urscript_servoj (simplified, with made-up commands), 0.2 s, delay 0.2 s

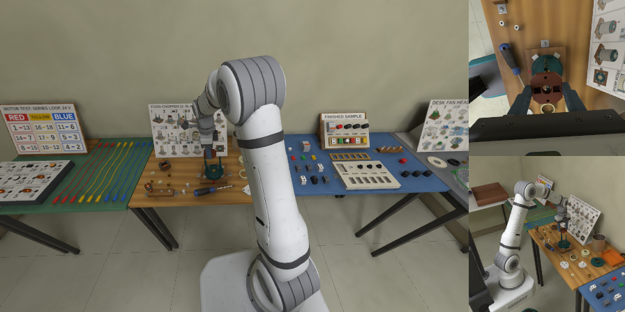R joints -14 27 100 0 53 -67, 578 126 172, 0 0 -100, 99 -17 0, 53. Torso joints 477. Base. Camera 3 133 710, 69 -15 -71, -21 -98 0
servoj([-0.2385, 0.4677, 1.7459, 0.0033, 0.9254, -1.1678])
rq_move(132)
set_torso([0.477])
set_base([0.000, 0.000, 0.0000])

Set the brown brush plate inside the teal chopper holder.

servoj([-0.2295, 0.4664, 1.7579, -0.0009, 0.9150, -1.1702])
rq_move(155)
